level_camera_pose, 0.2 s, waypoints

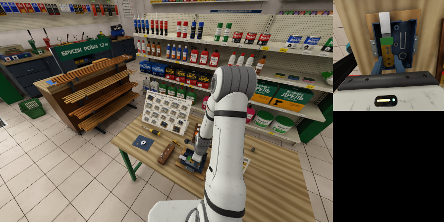R 192 744 395, 0 100 0, 51 0 86, 31. Base. Camera 824, 0 64 77, 100 0 0
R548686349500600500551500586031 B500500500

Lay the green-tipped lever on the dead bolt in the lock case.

R548686349500600500551500586026
